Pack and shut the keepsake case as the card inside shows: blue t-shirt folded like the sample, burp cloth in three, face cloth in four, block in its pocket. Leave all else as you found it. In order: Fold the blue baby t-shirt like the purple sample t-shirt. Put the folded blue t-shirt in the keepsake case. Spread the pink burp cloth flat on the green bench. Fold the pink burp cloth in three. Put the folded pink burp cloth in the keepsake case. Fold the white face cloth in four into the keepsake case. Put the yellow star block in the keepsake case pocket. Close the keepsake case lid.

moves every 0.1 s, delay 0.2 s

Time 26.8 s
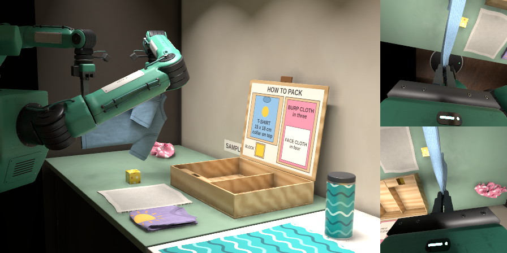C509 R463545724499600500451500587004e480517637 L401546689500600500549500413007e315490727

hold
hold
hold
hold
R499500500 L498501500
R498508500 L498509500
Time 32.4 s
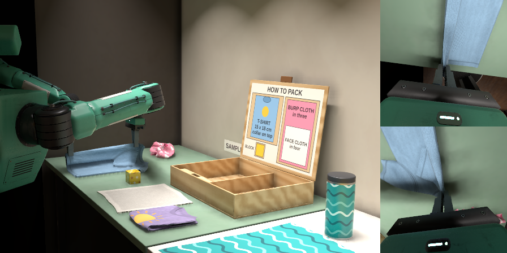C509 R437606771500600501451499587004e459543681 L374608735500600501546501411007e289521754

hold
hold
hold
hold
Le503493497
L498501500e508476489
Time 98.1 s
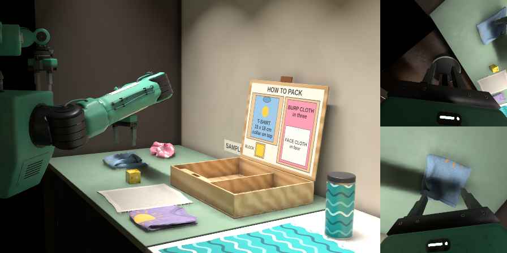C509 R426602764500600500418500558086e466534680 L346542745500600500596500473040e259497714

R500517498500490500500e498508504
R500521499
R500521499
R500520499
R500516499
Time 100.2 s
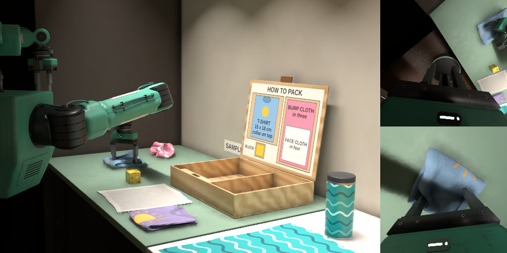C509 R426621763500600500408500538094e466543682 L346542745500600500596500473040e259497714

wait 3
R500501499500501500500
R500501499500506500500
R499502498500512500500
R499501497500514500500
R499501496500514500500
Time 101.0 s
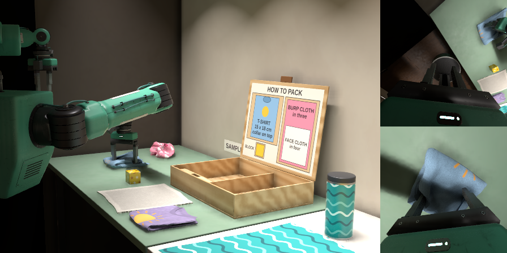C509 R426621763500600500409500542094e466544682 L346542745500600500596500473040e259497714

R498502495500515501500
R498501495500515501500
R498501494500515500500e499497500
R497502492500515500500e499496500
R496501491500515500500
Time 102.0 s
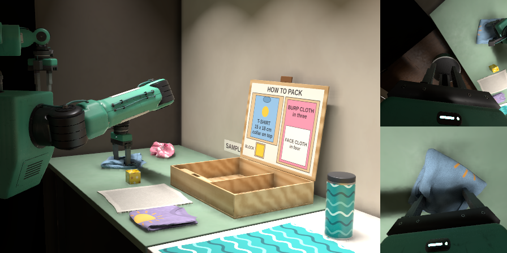C509 R423621758501600500444500583094e467540680 L346542745500600500596500473040e259498714

R494501488500515501500
R494501487500514500500
R496501491500509500500
hold
hold
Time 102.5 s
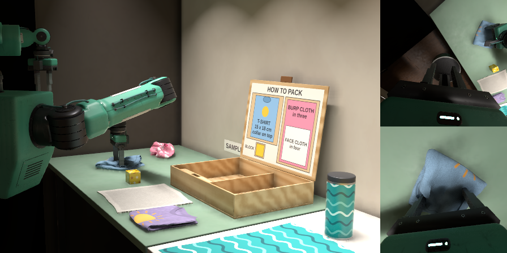C509 R420621753501600501468500595093e469538678 L346542745500600500596500473040e259498714

hold
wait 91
R498501495499506500500
R497501492499513500500
R496501491500515500500
R496501491500515500500e499496500
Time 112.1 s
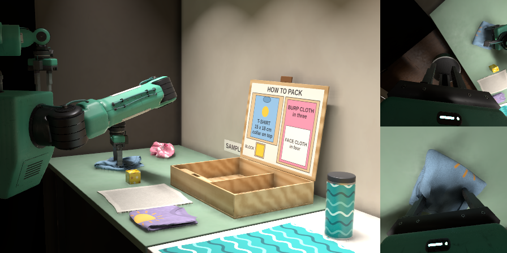C509 R420621752500600500474500596094e469537678 L346542745500600500596500473040e259498714

R496501492500516500500e499494499
R496501492500516500500
R497501491500515500500
R497501491500515500500
R496501492500515500500
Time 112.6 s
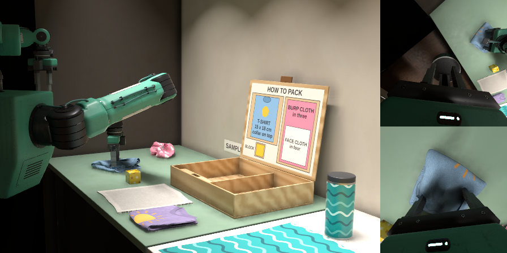C509 R418621748500600500499500600093e469535677 L346542745500600500596500473040e259497714

R496501492500516500500
R496501491500516500500
R496501491500515500500
R496501492500515500500
R496501492500516500500
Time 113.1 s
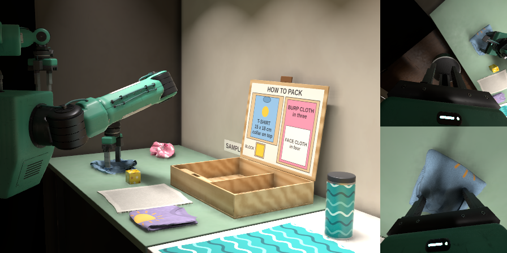C509 R415621744501600500530500595093e470533676 L346542745500600500596500473040e259497714

R496501491500516500500
R496501491500515500500e498496500
R496501492500515500500e498495500
R496500492500515500500e499497500
R497501491500516500500e499498500
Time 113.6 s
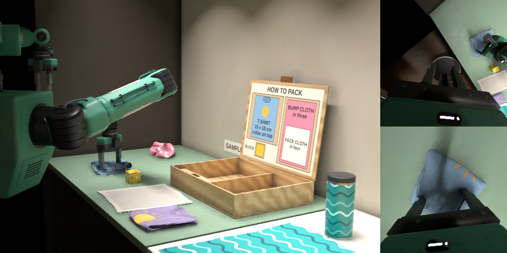C509 R413621740501600500555500583093e469530675 L346542745500600500596500473040e259498714

R497501491500516500500e499498500
R496500492500515500500e499498500
R496501492500515500500e498498501
R496501492500515500500e498497501
R496500491500516500500
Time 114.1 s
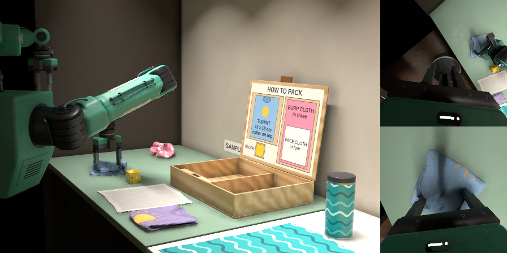C509 R412621737501600500575500566093e469528675 L346542745500600500596500473040e259497714

R496501491500516500500
R496501492500514500500
R497500495500509500500
hold
hold
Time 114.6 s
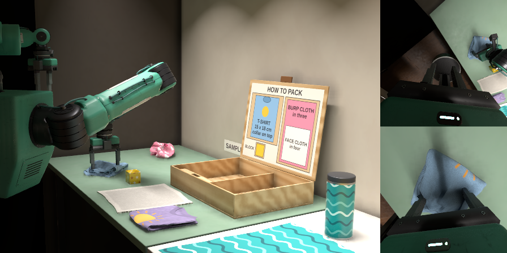C509 R409621733501600500591499541093e469525674 L346542745500600500596500473040e259497714

hold
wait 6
R500491498 L500499499500501500500
R500482499 L500499499500503500500
R500478499 L500499499500504500500
R500479499 L501499499500504500500
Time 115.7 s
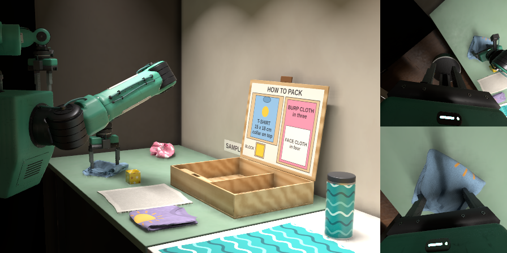C509 R409619732501600500592499538093e469525674 L347542745500600500596500472040e259497714

R500481499 L501499500500504500500
R500483499500501500497 L501499500500504500500
R500486500500507500500e498492497 L502500500500507500500
R501488500500514500496e496491498 L503502500500510500503
R502489500500517500500 L504504501500511500500
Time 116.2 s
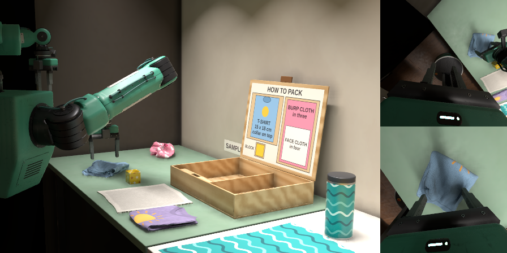C509 R409609732500600500593500536090e470520671 L347542746500600500593500464040e259498715

R503488500500518500496 L506505501500511500500
R505489500500517500500 L508507501501511500500
R506490501500517500496 L509508501501512500500
R506490501500517500500 L509510501500512500500
R506491501500517500496 L509511502500511500503e510506507
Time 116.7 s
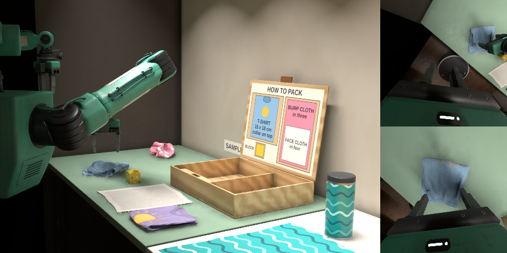C509 R411603733500600500600500505078e469515668 L350545747500600500583500445043e262501718

R507491501500517500500 L511512503500511500500e511506507
R508491501500517500496 L512513502500511500500e512508508
R508492502500517500500 L512513502500511499500e512509508
R508493502500517499497 L512514503500511499500
R508493502500517499500e503501498 L512514503500511500500
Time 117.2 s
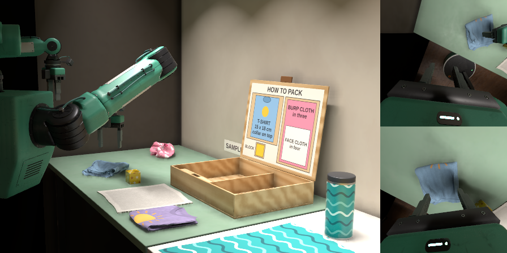C509 R415598734500600499596500472071e469512666 L357552748500600500569500428046e267504721

R507494502501517500496e503501498 L512514502500512500503
R507496501500517500500e501500499 L513514502500512500500
R506496501500517500496e502503500 L513514502500511500500
R506497502500517500500e502504501 L512513502500511500500
R505498502500517500500e500502501 L511512502500511499500
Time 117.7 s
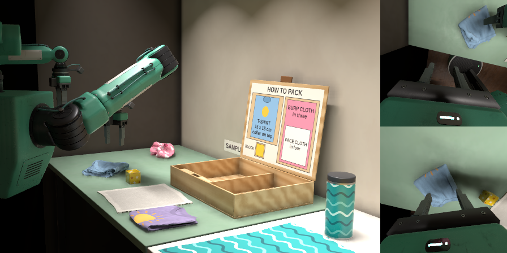C509 R419596735500600499582500443059e470511664 L364561750500600499552500414049e273509725

R504498502500516501500e504507501 L510512502501511498500
R503498502500515503500e509514501 L510512501501510497500
R504499502499515504500 L511512501500510496500
R504500501499515504497 L512512501500510496500
R504500501499515503500 L511512501501510495500
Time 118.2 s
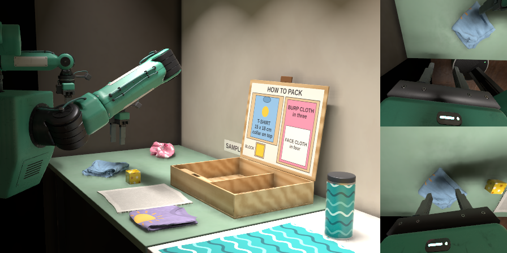C509 R422595737497600500563501422060e473514663 L370567752502600500535499406049e278514728

R504499502499515503500 L511512501501510495500
R503498502499515504500 L511513501500510496500
R503499502499515504500 L512513501500510496500
R503500502499515504500 L512513500501510496500
R503499502499515503497 L512512500501509496500e507510504
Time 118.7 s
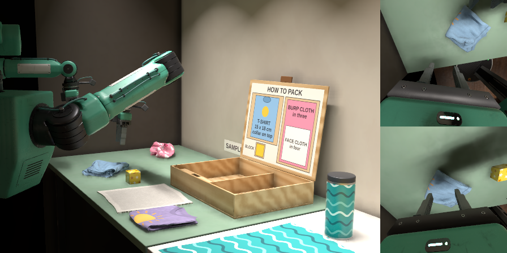C509 R425595738489599499535503406057e476516661 L377575753510599499514497401049e280521731

R503498501499515503500 L512513500500510496500e508511504
R502498501500515504500 L512513501500510496500
R502499502500515504500 L513513500500510496500
R502500502499515504497e504506499 L513513500501510496500
R502499502499515504500 L512514500501510496500
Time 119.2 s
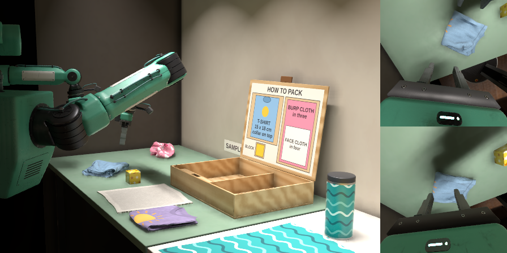C509 R426595740482598502509503400054e478517659 L383582753516599497497497400049e283527734

R502499502499515503500 L512514500500510495500
R502499502499515503500 L513514500500510495500
R501499502499513503500 L512512500501509496500
R501499501500508502500 L508507500501505498500
R500499500500503501500
